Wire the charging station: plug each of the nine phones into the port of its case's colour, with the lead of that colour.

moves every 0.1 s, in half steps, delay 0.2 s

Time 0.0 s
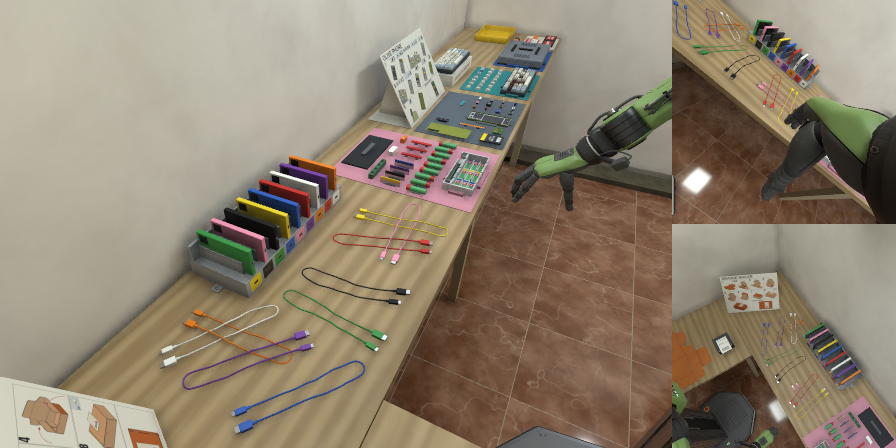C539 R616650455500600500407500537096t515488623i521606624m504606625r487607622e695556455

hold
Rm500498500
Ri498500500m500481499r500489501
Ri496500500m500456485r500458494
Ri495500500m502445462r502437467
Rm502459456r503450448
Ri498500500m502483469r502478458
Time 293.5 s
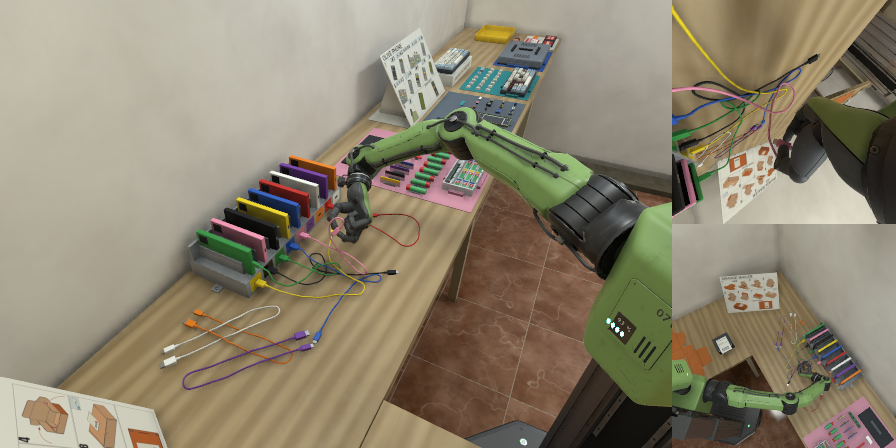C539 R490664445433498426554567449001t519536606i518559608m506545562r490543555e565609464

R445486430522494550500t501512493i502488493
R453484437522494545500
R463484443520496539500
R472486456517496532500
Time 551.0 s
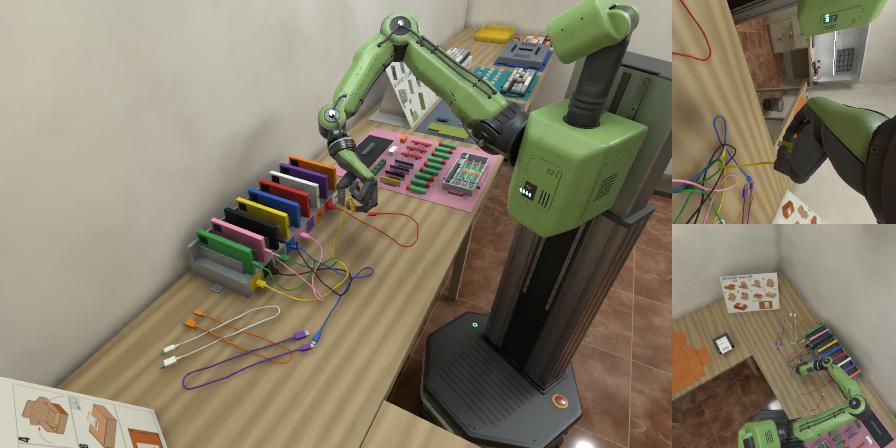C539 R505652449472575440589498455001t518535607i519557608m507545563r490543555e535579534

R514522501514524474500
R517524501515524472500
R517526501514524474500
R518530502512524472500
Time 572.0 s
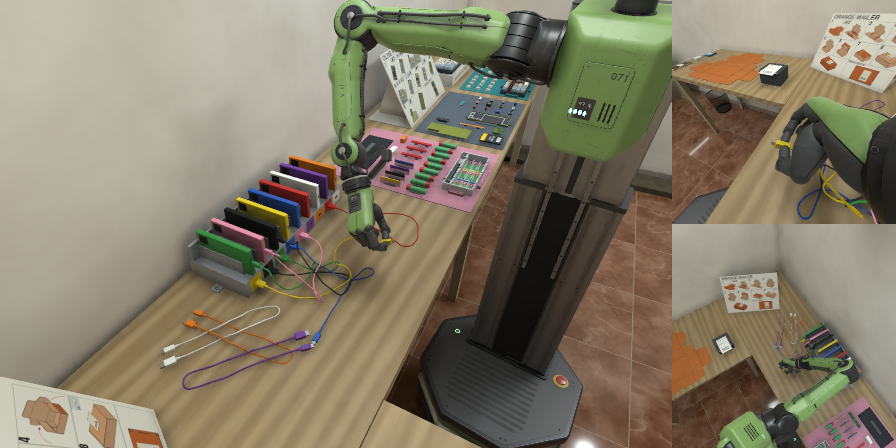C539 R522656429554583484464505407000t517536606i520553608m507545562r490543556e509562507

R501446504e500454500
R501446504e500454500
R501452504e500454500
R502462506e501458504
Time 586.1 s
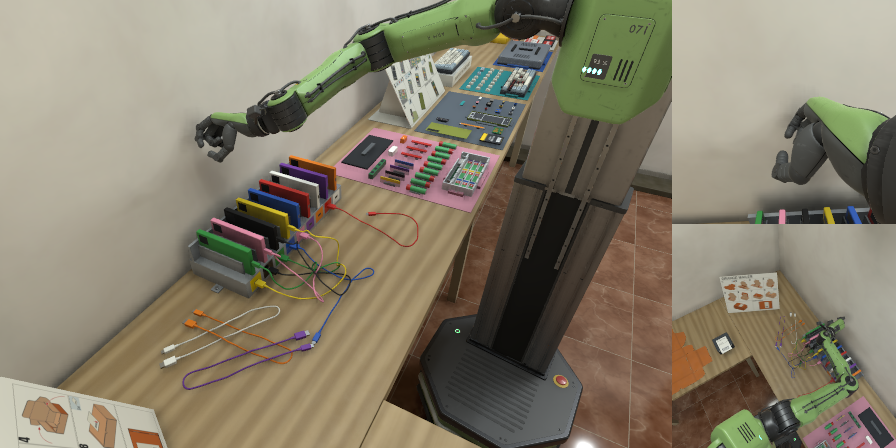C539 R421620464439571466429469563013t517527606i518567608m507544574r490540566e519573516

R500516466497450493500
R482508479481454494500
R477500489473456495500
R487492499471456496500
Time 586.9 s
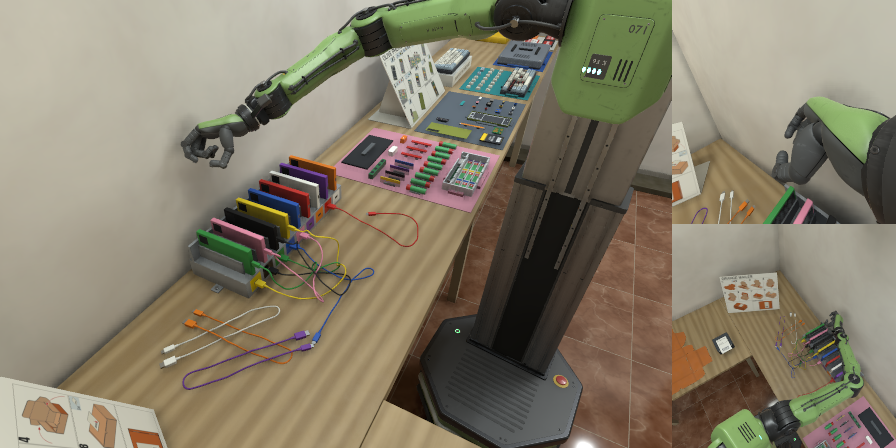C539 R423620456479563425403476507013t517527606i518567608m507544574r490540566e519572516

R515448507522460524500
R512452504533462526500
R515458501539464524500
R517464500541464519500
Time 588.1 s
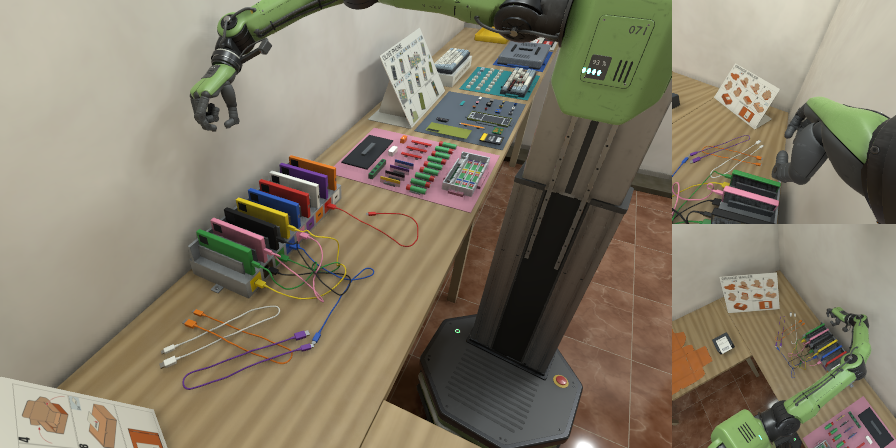C539 R436602460511595471449480416013t517527606i518567608m507544574r490540566e508538503

R555490503519452489500
R554494501516458486500
R546496502511468485500
R537496501508476486500
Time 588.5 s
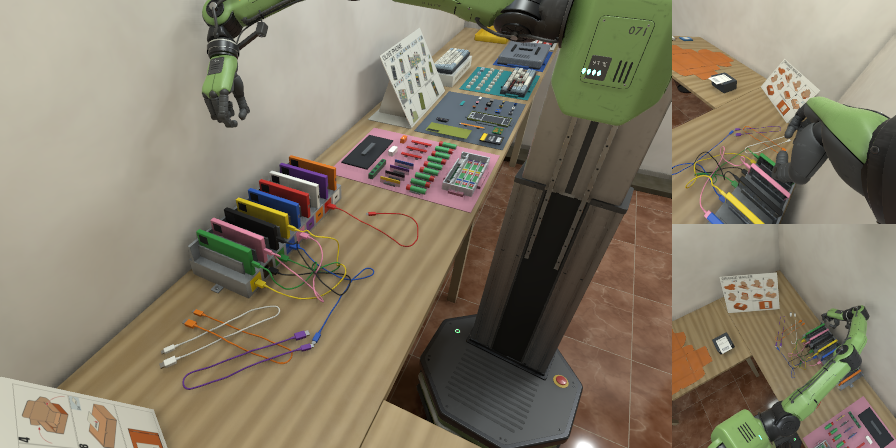C539 R447599461523597492481497402013t517527606i518567608m507544574r490540566e505534494

R522498501
R509500501501496497500
hold
hold
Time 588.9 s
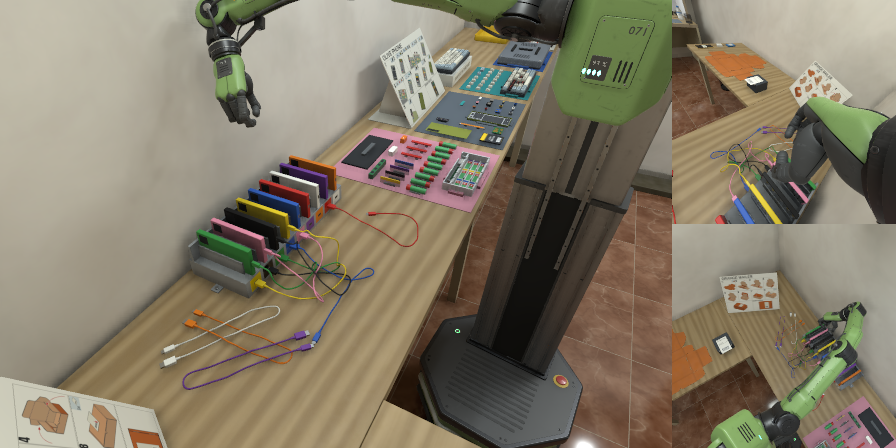C539 R454599461531595501495502400013t517527606i518567608m507544574r490540566e505534491

B500500501
B500500509
B500500524
R501498496 B500500542
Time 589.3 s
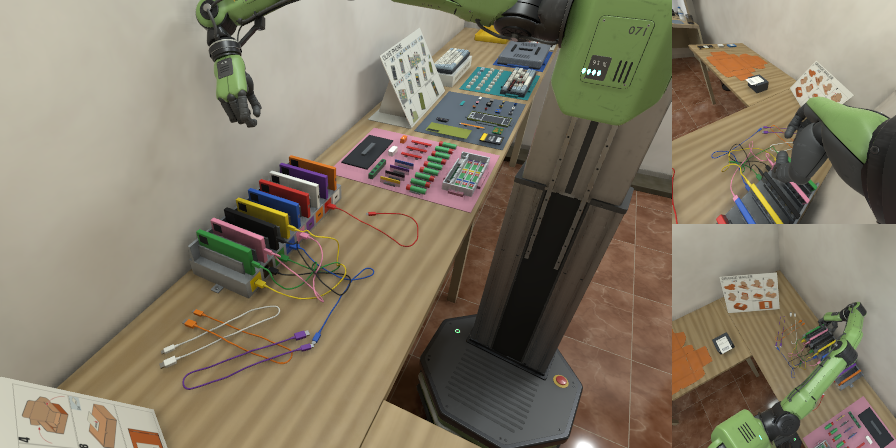C539 R454599461531595501496502400013t517527606i518567608m507544574r490540566e505534491

B500500556
R501498491 B500500566
B500500572
B500500572
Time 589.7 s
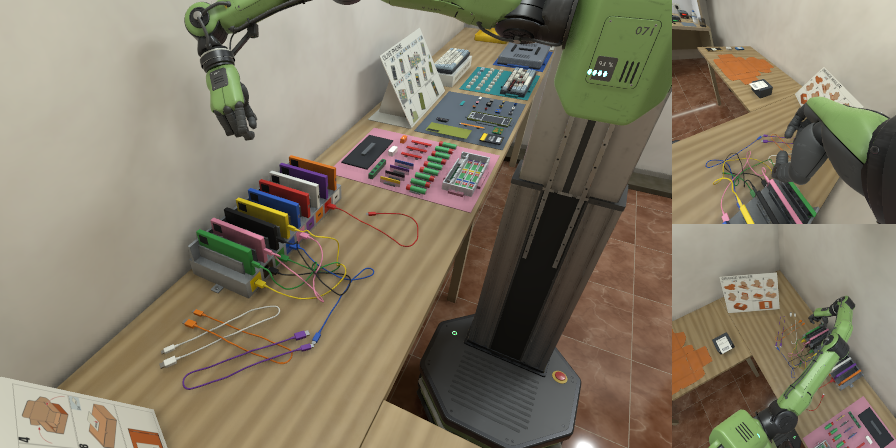C539 R455599434531595505510502401013t517527606i518567608m507544574r490540566e501534472

R502500500 B500500568
B500500559
B500500546
R500500504 B500500530
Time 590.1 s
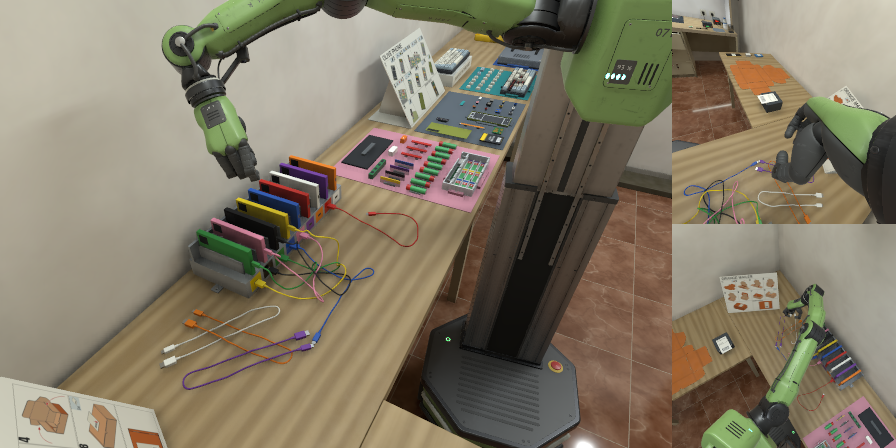C539 R463599403529595511528502404013t517527606i518567608m507544574r490540566e501534446

B500500513
R498498508
hold
hold
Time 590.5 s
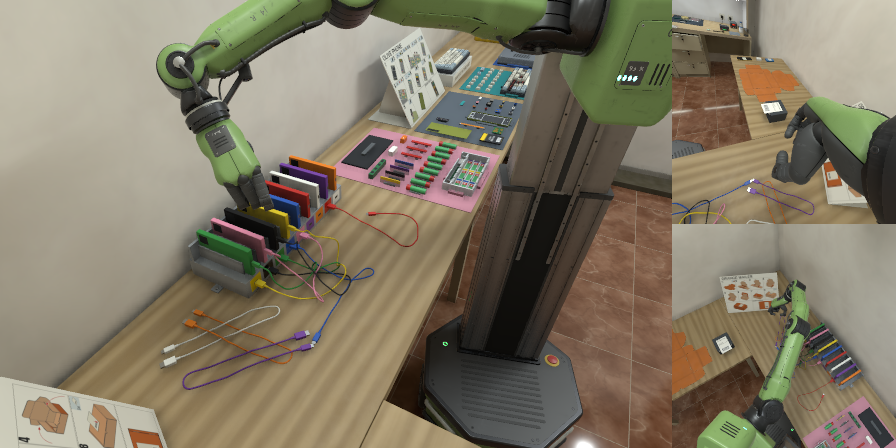C539 R467599391528595513535502406013t517527606i518567608m507544574r490540566e502534439

R502500498
hold
hold
hold
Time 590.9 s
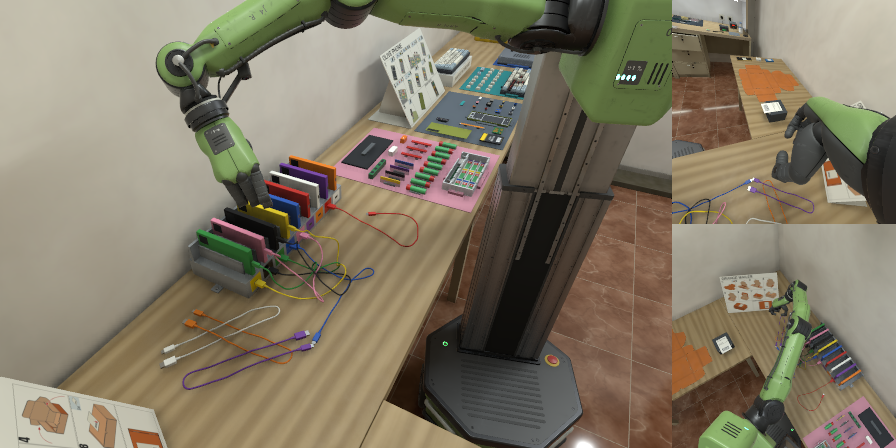C539 R467599392528595513535502406013t517527606i518567608m507544574r490540566e502534440

hold
R500504500
R500510500e500510500
R502518500e500520500
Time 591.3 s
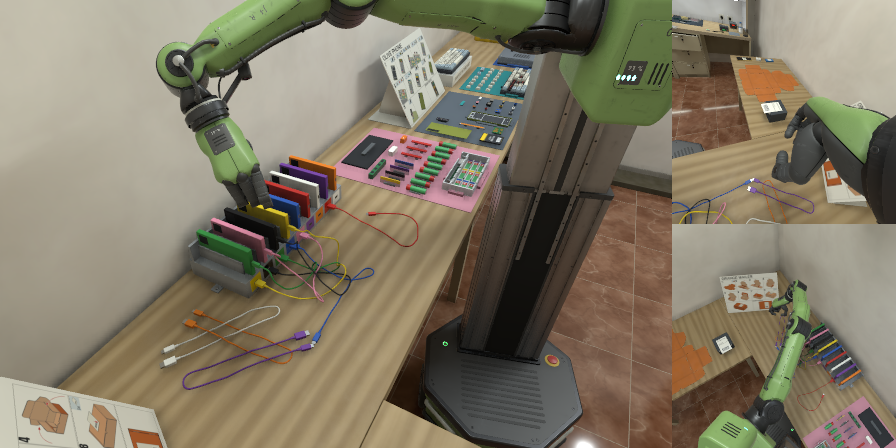C539 R467599392528595513535502406013t517527606i518567608m507544574r490540566e502534440

R500524500e500528500
R500532500e500534500
R500538500e500540500
R500546500e500544500
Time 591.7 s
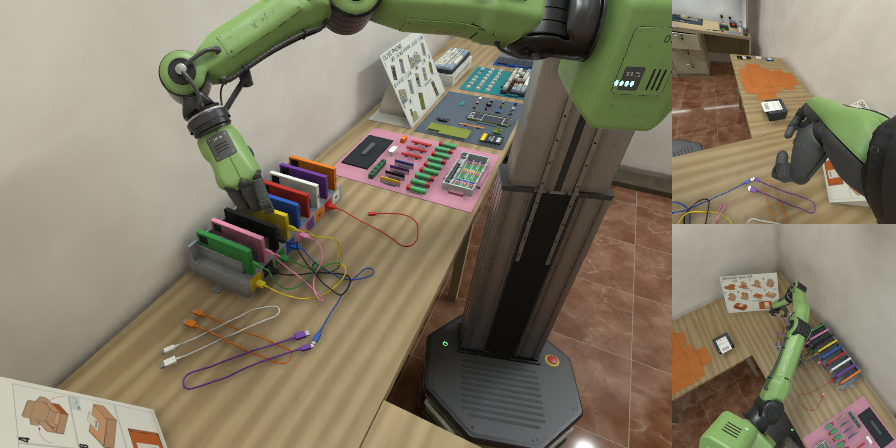C539 R467603392528595513535502406013t517527606i518567608m507544574r490540566e502539440

R500552500e500546500
R500554500e500548502
R500550498e500546500
R500548498e500546500
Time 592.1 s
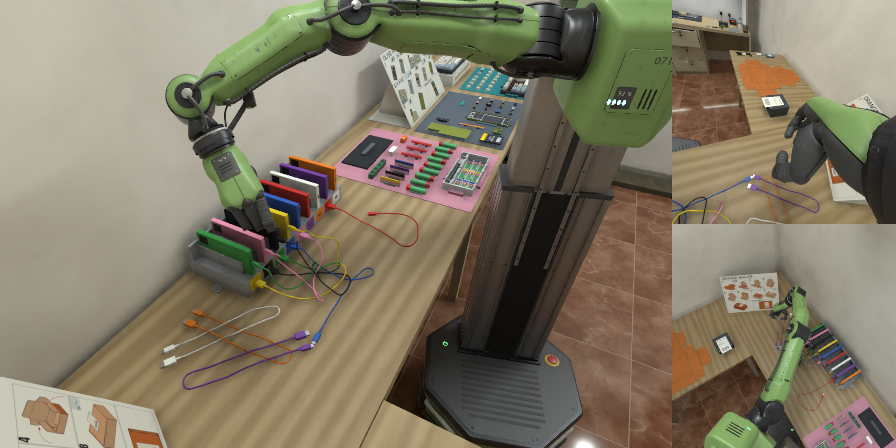C539 R467613392528595513535502406013t517527606i518567608m507544574r490540566e502549440

R500548498e500546500
R500546500e500546500
R500546500e500546500
R500548500e500546500
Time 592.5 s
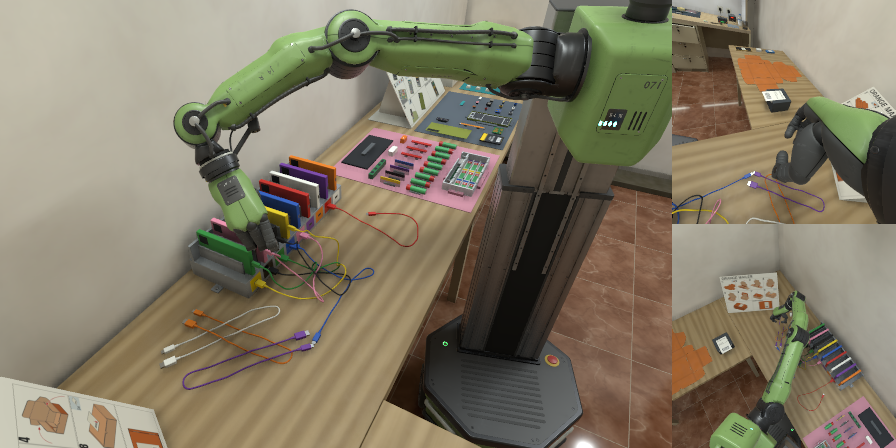C539 R467624392528595513534502406013t517527606i518567608m507544574r490540566e502559440

R500550500e500546500
R500548500e500546500
R500544500e500546500
R500544498e500546500
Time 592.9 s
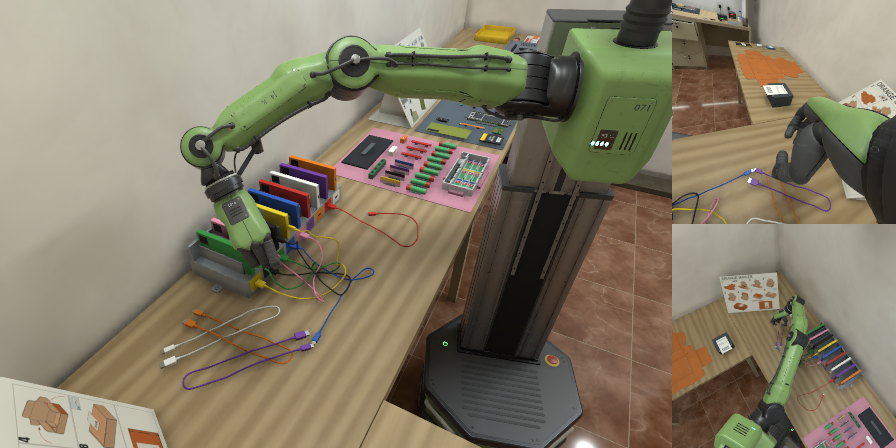C539 R467634392528595513535502406013t517527606i518567608m507544574r490540566e502569440

R500546498e500546500
R500548500e500546500
R500550500e500548500
R500550500e500548500
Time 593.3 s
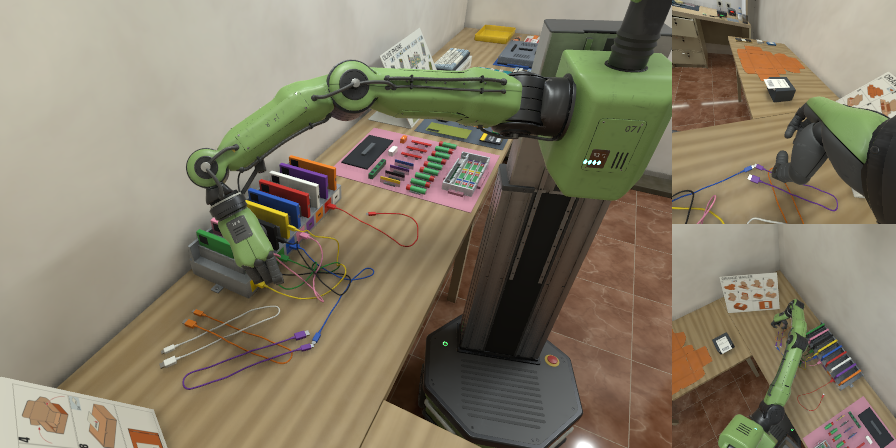C539 R467645392528595513535502406013t517527606i518567608m507544574r490540566e502579440

R500548500e500546500
R500548500e500546500
R500548500e500546500
R500546500e500546500
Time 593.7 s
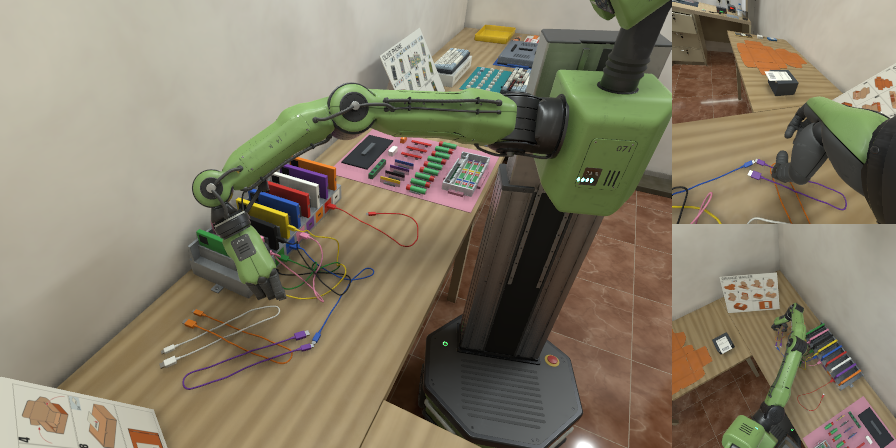C539 R467654392528595513535502406013t517527606i518567608m507544574r490540566e502589440

R500544500e500546500
R500546498e500546500
R500548498e500546500
R500548500e500546500
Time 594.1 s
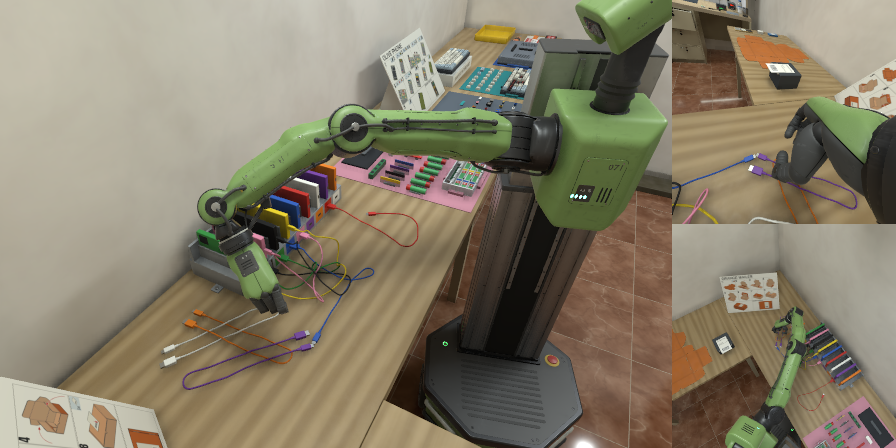C539 R467664392528595513535502406013t517527606i518567608m507544574r490540566e502599440

R500546500e500546500
R500546500e500546500
R500548500e500546500
R500548500e500546500
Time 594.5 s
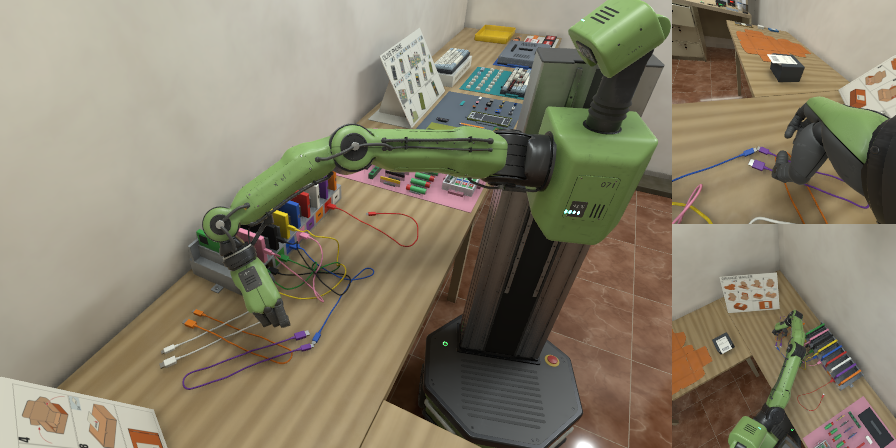C539 R467673392528595513535502406013t517527606i518567608m507544574r490540566e502608440

R500546500e500546500
R500540500e500544500
R500532498e500540498
R500524498e500532498
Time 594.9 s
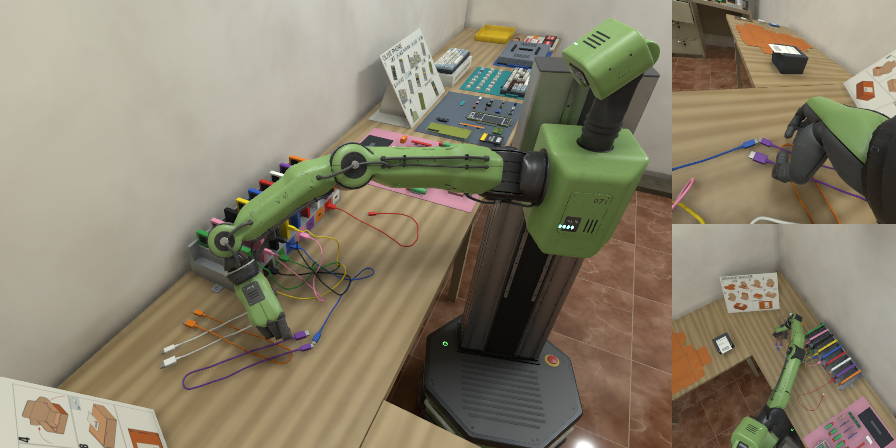C539 R467683392528595513535502406013t517527606i518567608m507544574r490540566e502618440

R500518500e500522500
Re500510500
R502504502
R502502500
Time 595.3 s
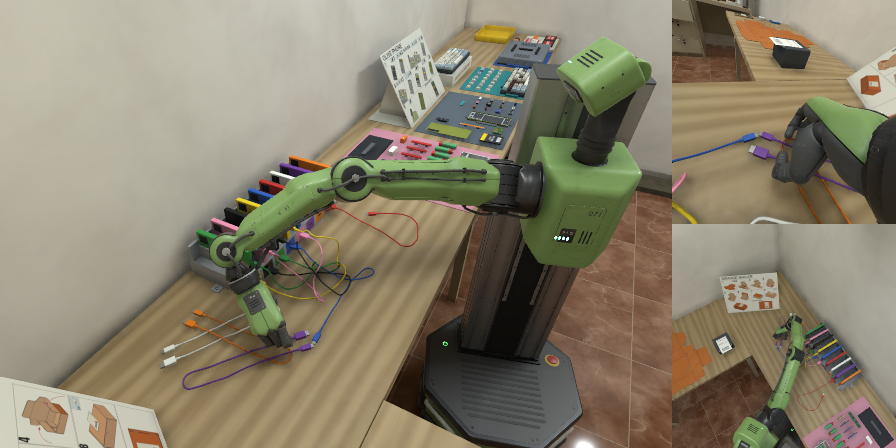C539 R467688392528595513535502406013t517527606i518567608m507544574r490540566e502623440

hold
hold
hold
hold
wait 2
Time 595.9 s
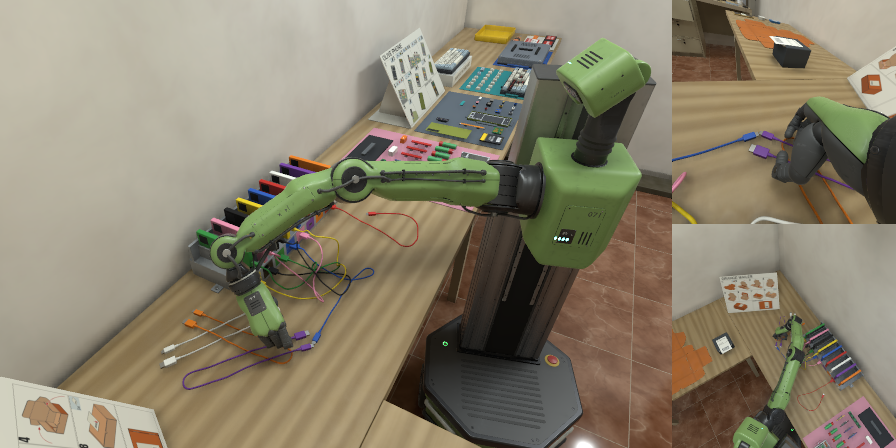C539 R467688392528595513535502406013t517527606i518567608m507544574r490540566e502623440

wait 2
R508510508500498496500
R515520517500496494500
R519526519500494492500
R519524517500494492500
R517522513500496494500
R514520511500496496500
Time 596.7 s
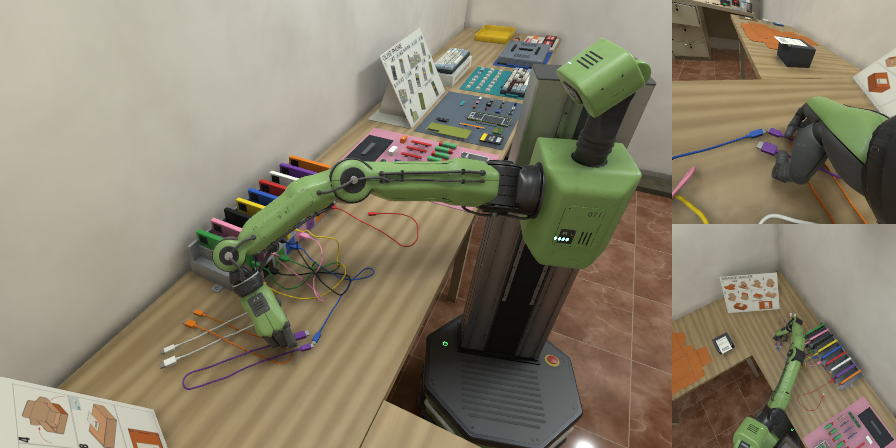C539 R470692395532594514538501407013t517527606i518567608m507544574r490540566e501625442

R508516504
R502510502500500500500
R498504504
R496502508
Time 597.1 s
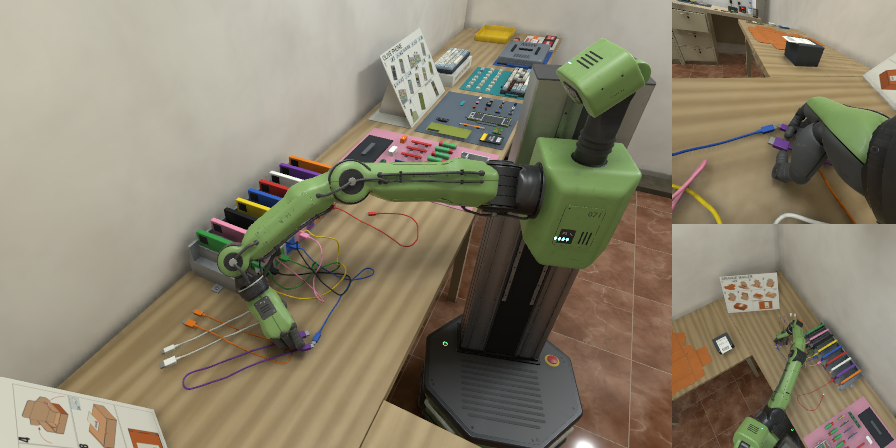C539 R472696397534593514540500408013t517527606i518567608m507544574r490540566e501626443

R496504510i499500499
R496504510
R498506506
R500508502
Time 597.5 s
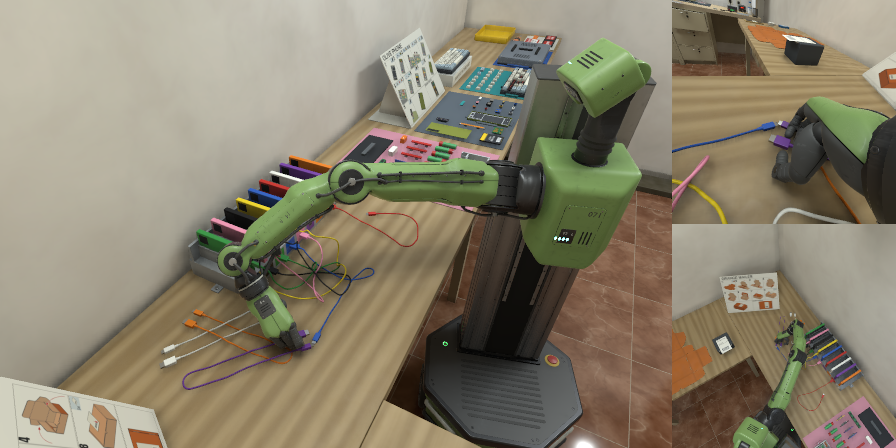C539 R471696398534593514539500408013t517527606i517567607m507544574r490540566e501627443

R500510500500500502500
R500514500
Ri499501502
hold
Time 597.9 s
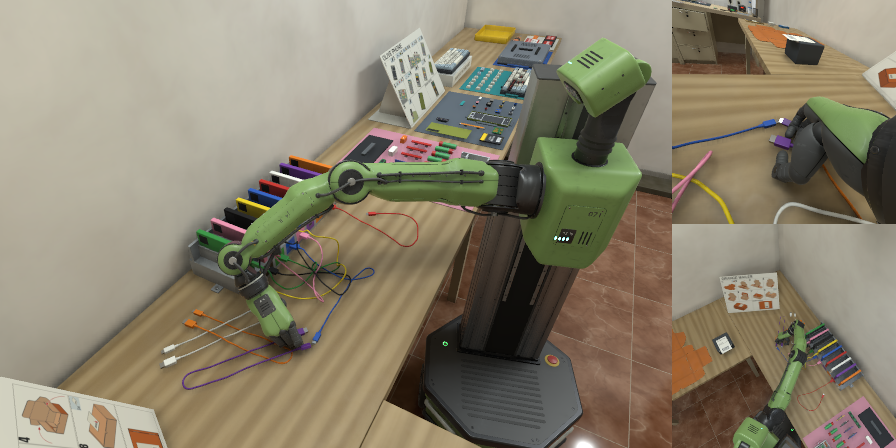C539 R471697399533593513539499408012t517527606i518565606m507544574r490540566e501627444

hold
hold
hold
hold
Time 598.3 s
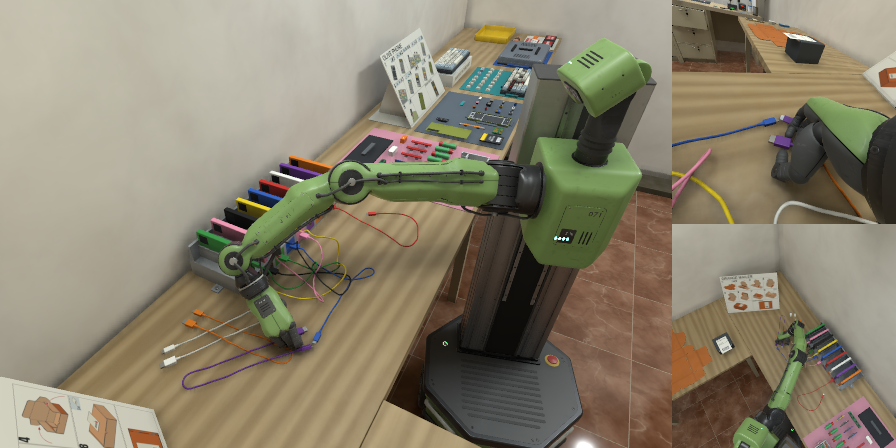C539 R471697399533594514539500408012t518528606i517566607m507544574r490540566e501627444

Rt499499501i499502501
Rt499499502
hold
Ri499502502
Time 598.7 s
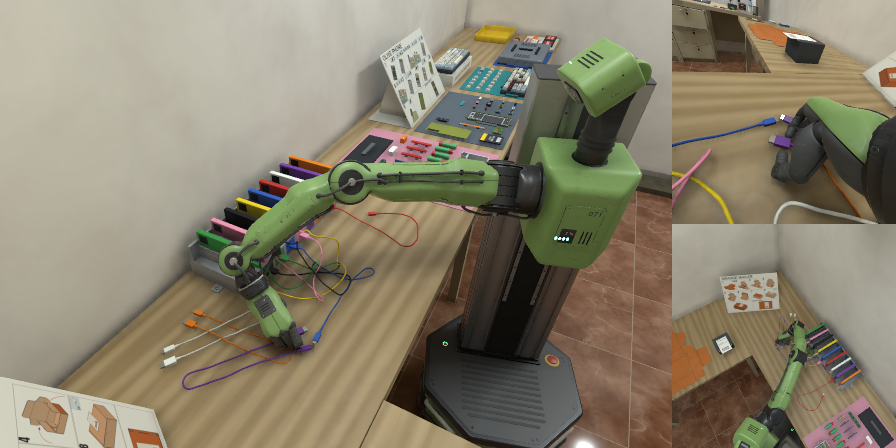C539 R471697399533594514539500408012t518527606i517566607m507544574r490540566e501627443

hold
hold
Ri499502501
Rt498500501
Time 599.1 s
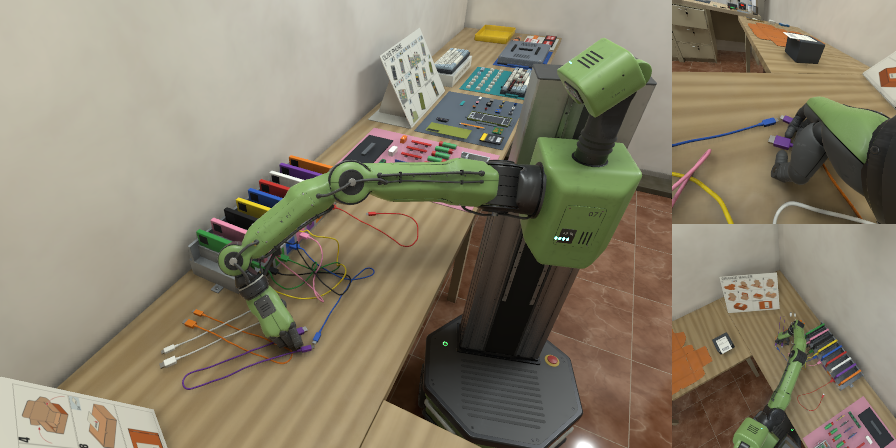C539 R471697399532594514539500408013t518527606i517566608m507544574r490540566e501627443

Ri499503501
hold
hold
hold
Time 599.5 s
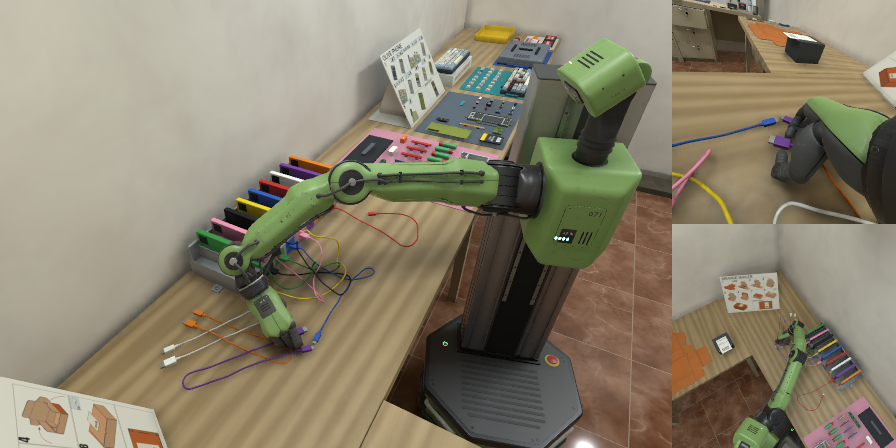C539 R471697399532594514539500408013t518527606i517566608m507544574r490540566e501627443

hold
Rt499505500i500496500
Ri501495500
R502510500t500505500
R502510500i501495500
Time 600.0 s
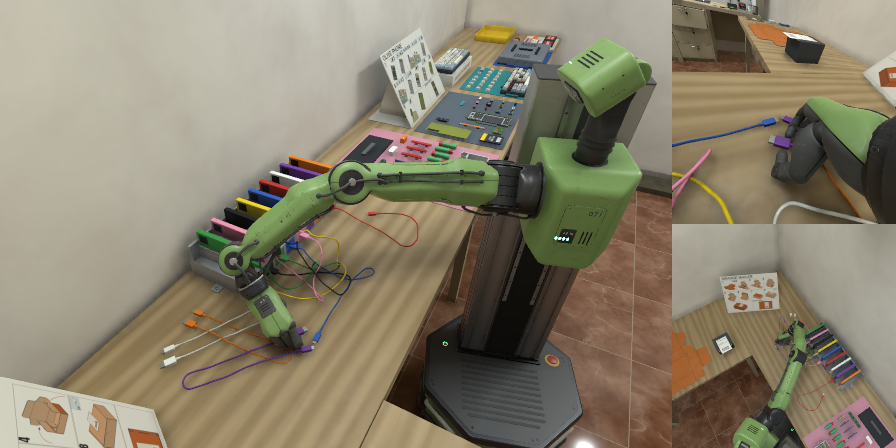C539 R471697399532594514539500408009t518530606i518564608m507544574r490540566e501627443

hold
hold
Rt499502499i500497499
R502508500t501511495i502489494m500500497r500500498
R500506500t502519490i504482489r500500497
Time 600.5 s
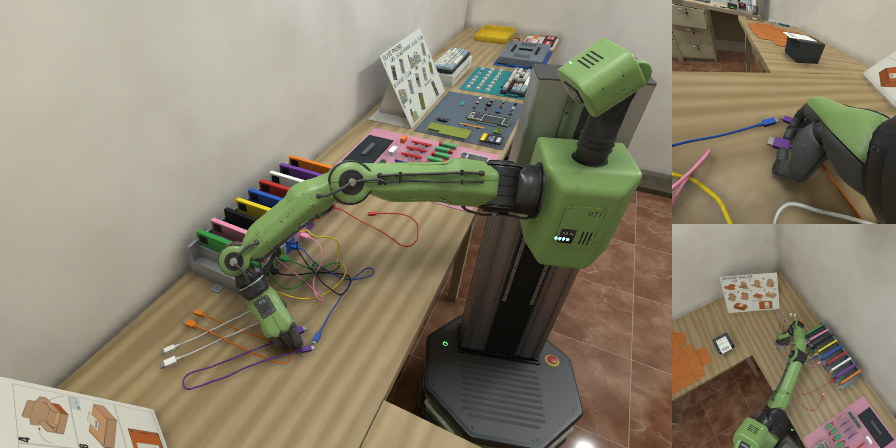C539 R471697399532594514539500408006t518531606i519560607m507544574r490540566e501627443

R500502500t502519490i504482489m500500497
R500498500500500498500m500500497r500500497
R500490500t501517492i503484492m500500497r500500497
R500480500502498496500t501514493i503486493m500500497
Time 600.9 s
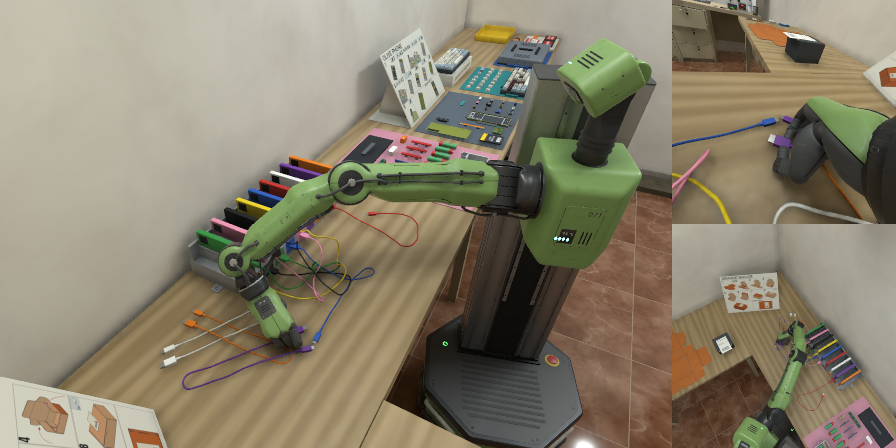C539 R471697398533593514539500408002t519534605i518559606m507544571r490541563e501627443

R502470500502498494500t500509496i502490496m500500497r500500497
R502466500502498494500t500505498i501494498m500500497
R500466500502498496500t500503498i501496498m500500497r500501497
R500478500t500502498i501497498m500500497
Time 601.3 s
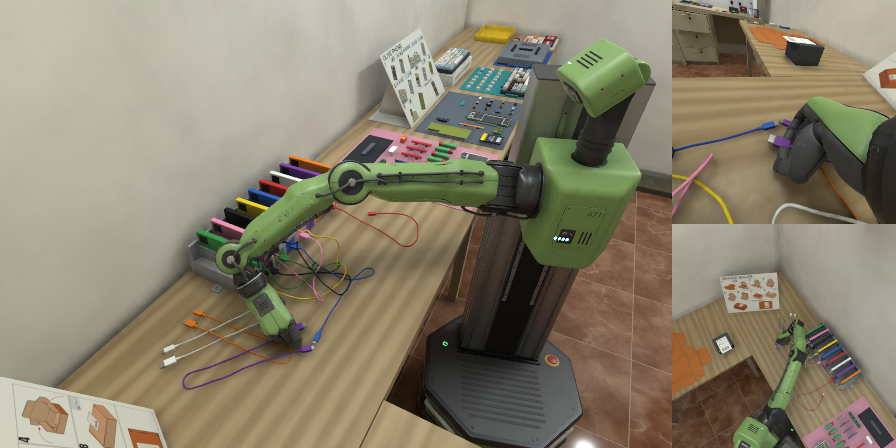C539 R471693399535592515540500408003t518533606i518559607m507544567r490541559e501626442

R502490500t499501499m500501498r500501499
R502498500500500498500i500496498m500501500r500501500
Rm500500502r500501501
Rt500502499i500495498r500500501
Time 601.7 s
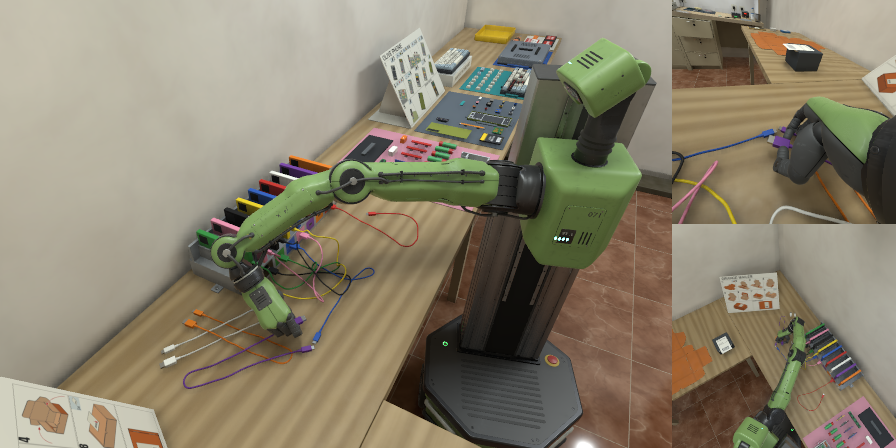C539 R471689399537592516541500409004t518533606i519560608m507545563r490542557e501625442

Rt500505497i501492496m500500501
Rt501507497i502491496m500500499r500500499
Rt501508497i502491496m500500498
Rr500501498
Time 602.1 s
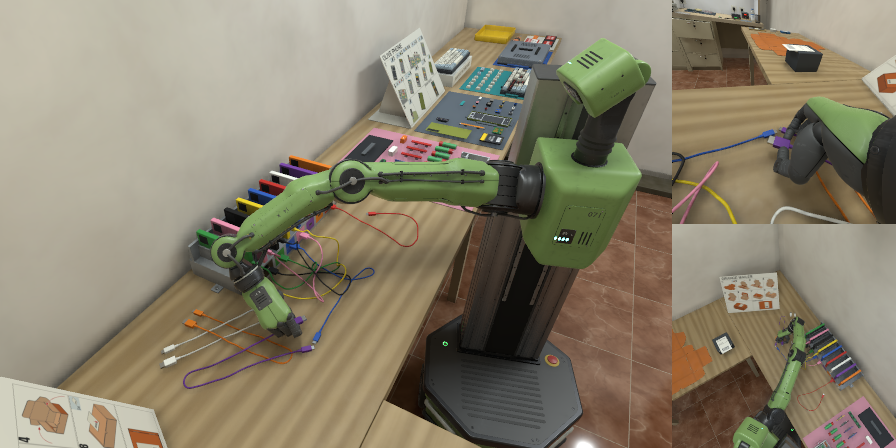C539 R471689399537592516541500409004t518533606i518559608m507544565r490542558e501625442

hold
hold
hold
hold
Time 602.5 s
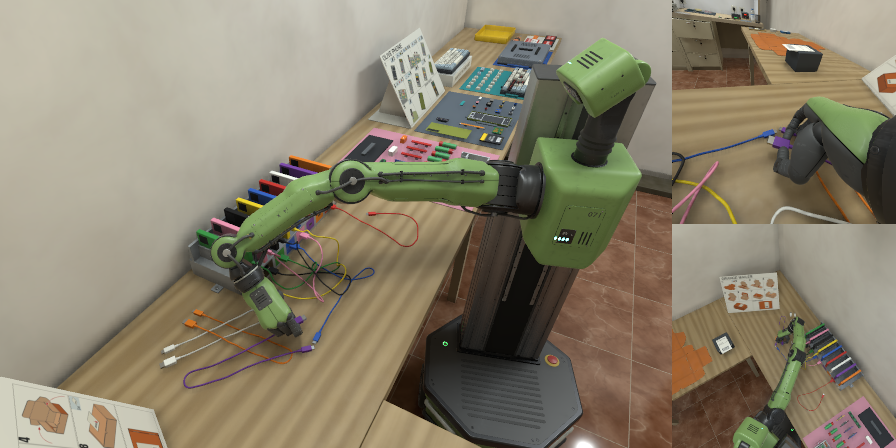C539 R471689399537592516541500409003t518533606i519559608m507544564r490543556e501625442

hold
R500494500
R500486500e500486498
R500476500e500474500
R502468500e500466500
R502464500e500462500
R500456500e500458498
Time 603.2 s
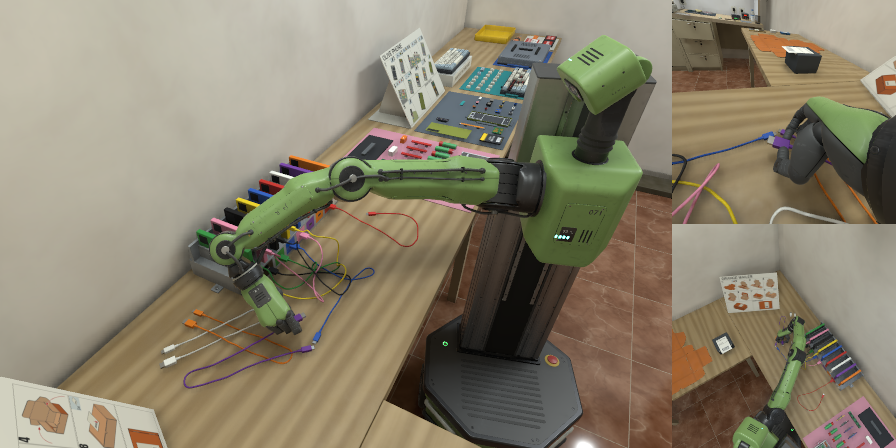C539 R471685399537592516541500409003t518533606i519559608m507544564r490543556e501621442

R500450500e500456498
R502446500e500454498
R502448500e500452498
R502450500e500452498
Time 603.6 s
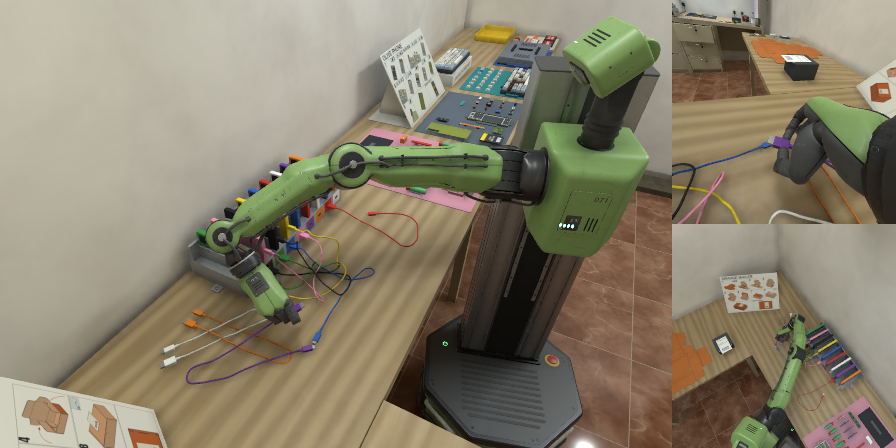C539 R471676399537591516541500409003t518533606i519559608m507544564r490543556e501612442

R502452500500500502500e500454498
R502454500e500454500
R502452500e500454500
R502452500e500454500
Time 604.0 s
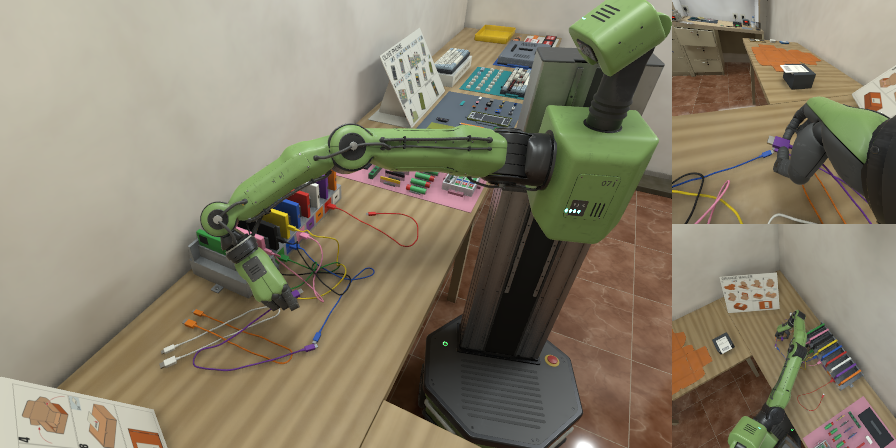C539 R471666399537591516541500409003t518533606i519559608m507544564r490543556e501602441

R502452500e500454500
R502452500e500454500
R502450502e500454500
R502450502e500454500
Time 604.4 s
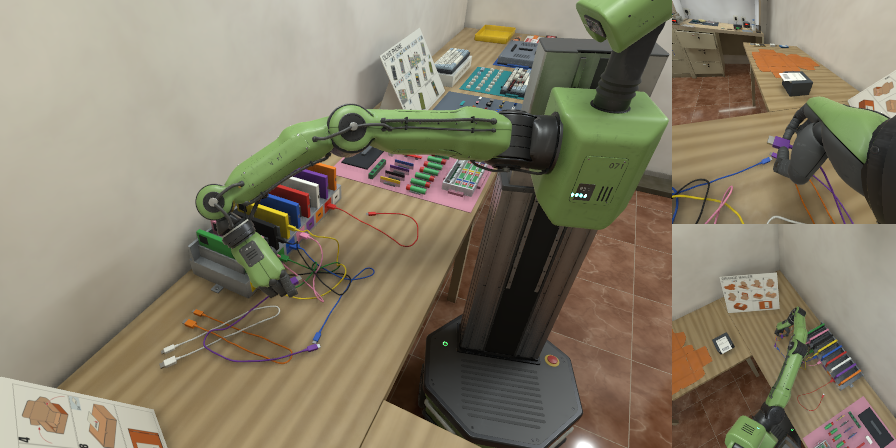C539 R471656399537591516541500409003t518533606i519559608m507544564r490543556e502592441

R502450500e500454500
R502454500e500454500
R502454500e500454500
R502452500e500454500
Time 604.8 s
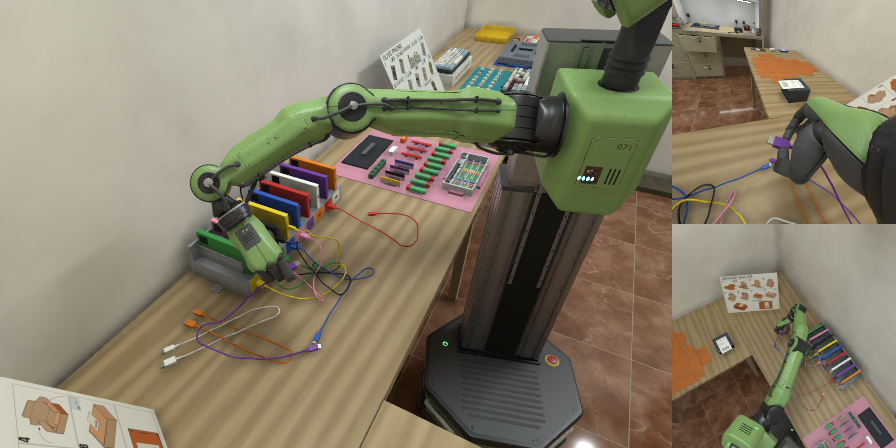C539 R471646399537591516541500409003t518533606i519559608m507544564r490543556e501582441

R502450500e500454500
R502452500e500454500
R502452500e500454500
R502450502e500454500
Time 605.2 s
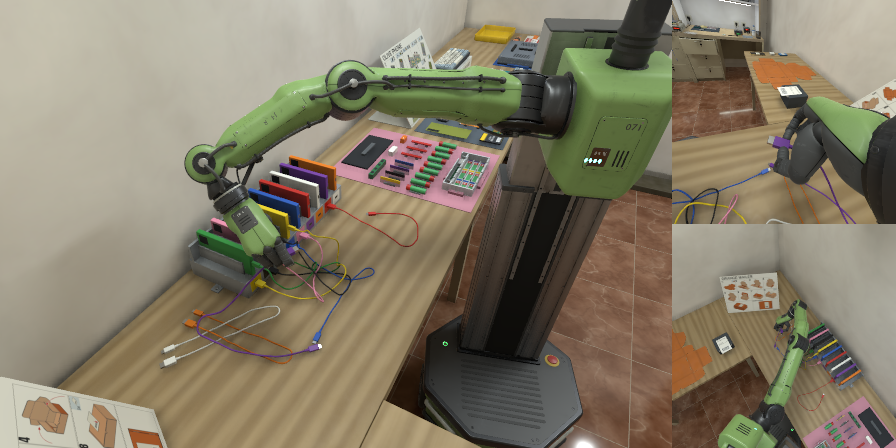C539 R471636399537591516541500409003t518533606i519559608m507544564r490543556e501572441

R502450502e500454500
R502452500e500454500
R502452500e500454500
R502452500e500454500
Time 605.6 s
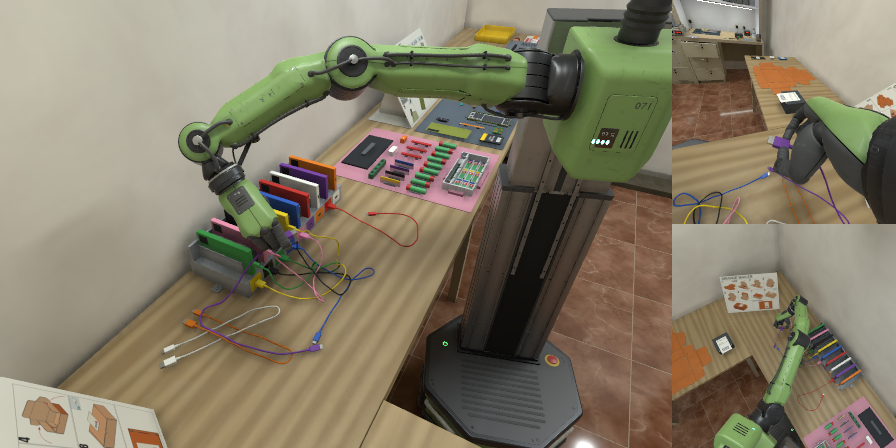C539 R471626399537591516541500409003t518533606i519559608m507544564r490543556e501562441

R502452500e500454500
R502452500e500454500
R502450500e500454500
R502452500e500454500
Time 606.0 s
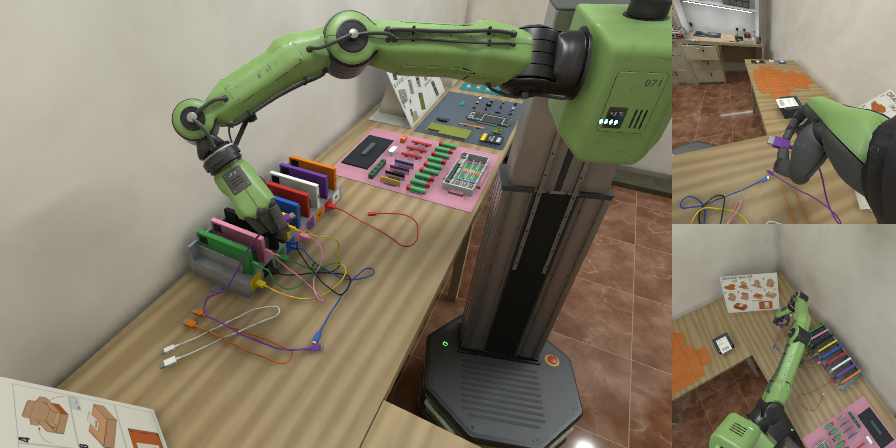C539 R471616399537591516541500409003t518533606i519559608m507544564r490543556e501552441

R502456500e500454500
R502464502e500456502
R502472502e500466502
R500480500e500480500
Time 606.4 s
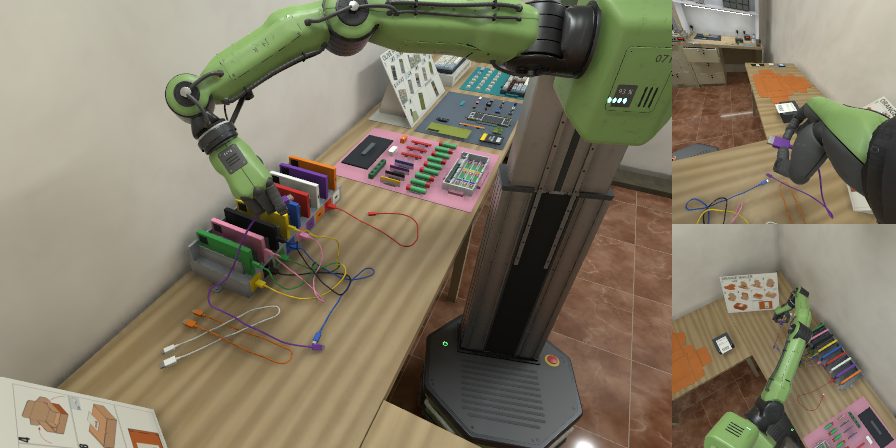C539 R471607399537592516541500409003t518533606i519559608m507544564r490543556e501542442

R500488500t502508497i501491495m500501499e500492500
hold
R500496498
hold
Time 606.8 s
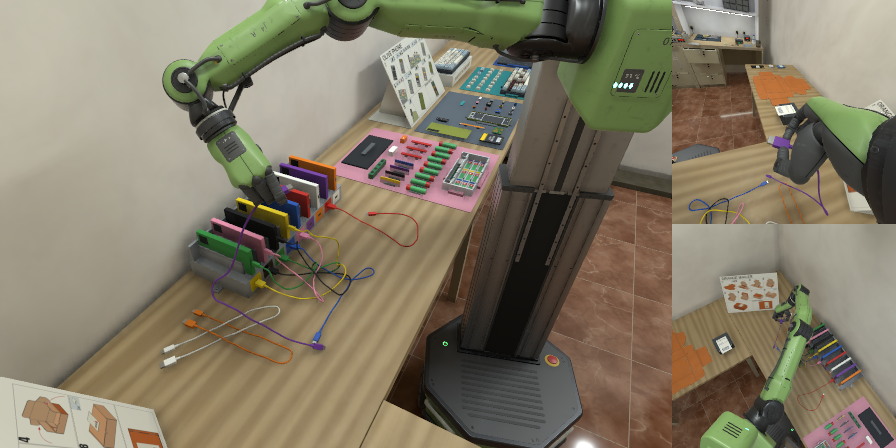C539 R471603399537592516541500409004t519533606i518559608m507545563r490543556e501539442

hold
hold
hold
hold
